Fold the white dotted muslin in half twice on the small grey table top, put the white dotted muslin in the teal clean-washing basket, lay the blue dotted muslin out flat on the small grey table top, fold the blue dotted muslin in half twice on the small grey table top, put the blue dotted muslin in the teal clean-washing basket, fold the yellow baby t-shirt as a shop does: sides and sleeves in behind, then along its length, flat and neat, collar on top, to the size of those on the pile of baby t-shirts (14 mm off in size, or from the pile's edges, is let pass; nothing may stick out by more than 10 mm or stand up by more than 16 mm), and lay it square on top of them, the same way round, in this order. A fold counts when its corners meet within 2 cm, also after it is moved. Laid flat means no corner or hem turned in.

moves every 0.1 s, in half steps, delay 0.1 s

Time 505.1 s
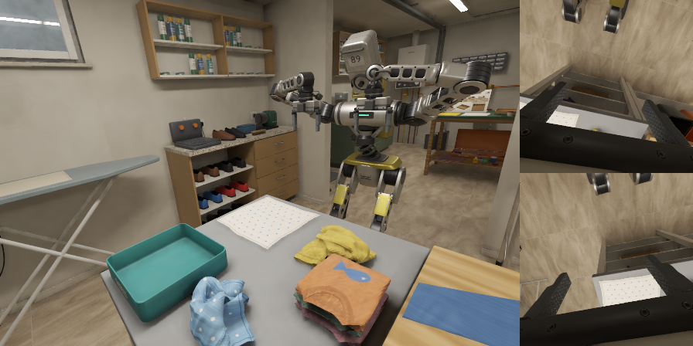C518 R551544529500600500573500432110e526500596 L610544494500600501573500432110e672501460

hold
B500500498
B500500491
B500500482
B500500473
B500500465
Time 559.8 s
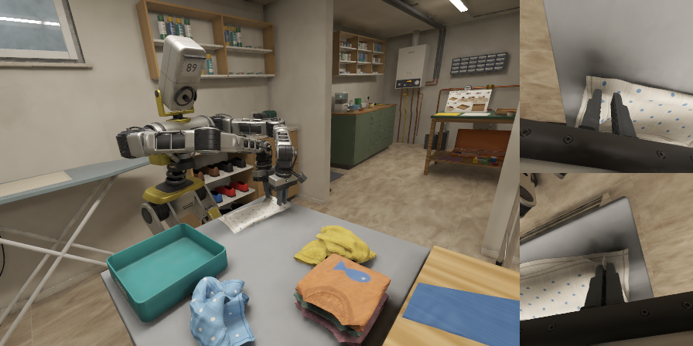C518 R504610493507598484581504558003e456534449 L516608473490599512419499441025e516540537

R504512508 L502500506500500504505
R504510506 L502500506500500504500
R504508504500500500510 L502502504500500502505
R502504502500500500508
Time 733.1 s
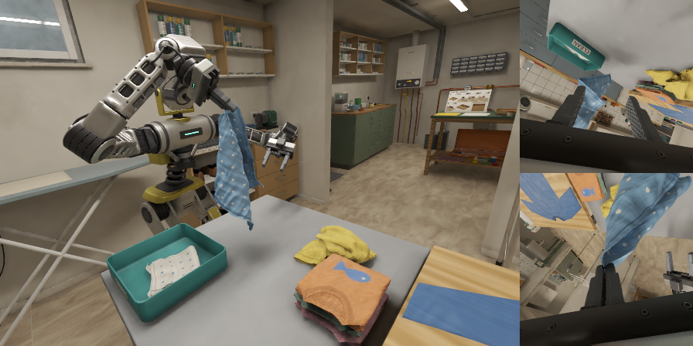C518 R485510415571570491451558565002e399520393 L508568466463548421592529474060e510564575

R500500500490490500500 L496500494501482522500
R500500500490490500500 L496500494503482522500
R500500500490490500500e494494500 L496500494503482524500
R500500500490492500500 L498500494503482524500
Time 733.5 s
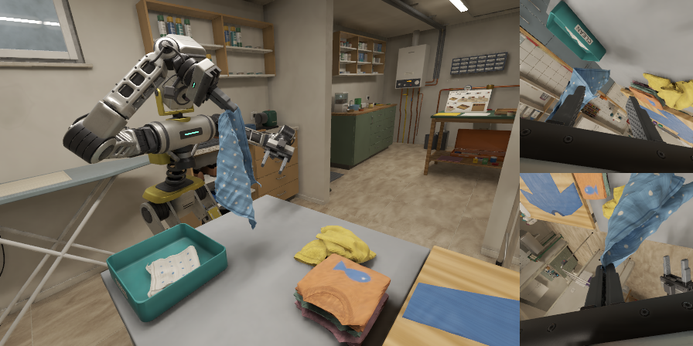C518 R485510415571569491446563556002e398519393 L507568465466544417588545487060e509565577

R498498500490492500500 L498500494503482522500
R500500502490490502500 L496500494501482522500
R500500500492490502500 L496502494501482524500e499496512
R500500500492492500500 L498500496503482524500
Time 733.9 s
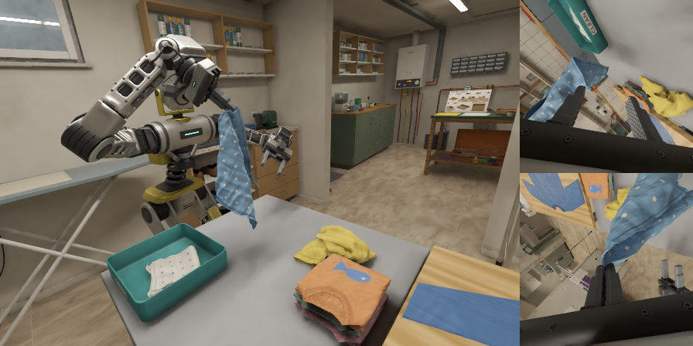C518 R485510415571570491442566548002e398519393 L506568463470540413580560500060e508566579

R500500500492492500500 L498498496503482522500
R500500500492492500500 L496500494503482522500
R500500500492492500500 L498502494501482522500
R500500500492492500500 L498500494501482522500
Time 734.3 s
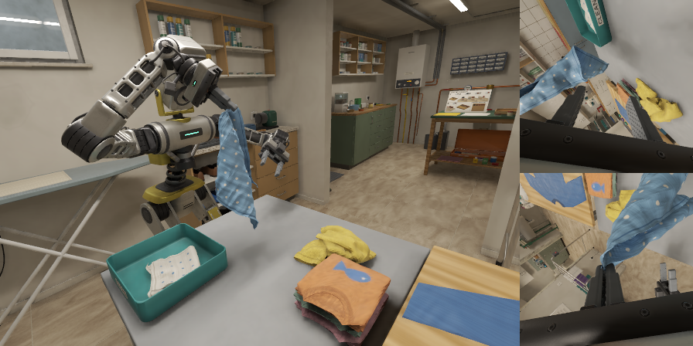C518 R485510415572569491439568540002e398519393 L506568462476537410568572511060e508565581

R500500500490492500500 L496500496503482524500
R500500500492492500500 L498500496503482524500
R500500500492492502500 L498500496503482524500
R500500500492492502500 L498500496503482524500
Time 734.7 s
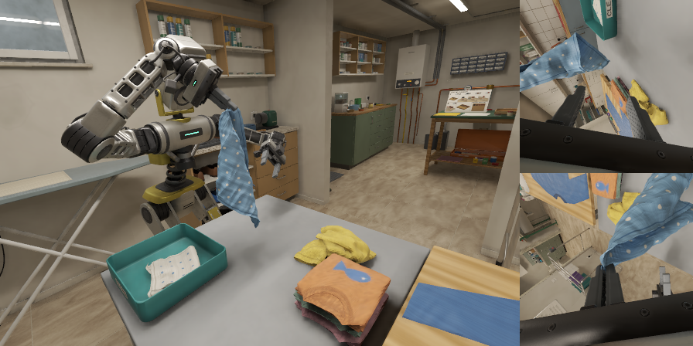C518 R485510415572569492436570532002e398519393 L505568461482535408552583521060e508565582

R500500500492494500500 L498500494501482522500
R500500500492494500500 L498500494501482520500
L498500496501488514500
hold
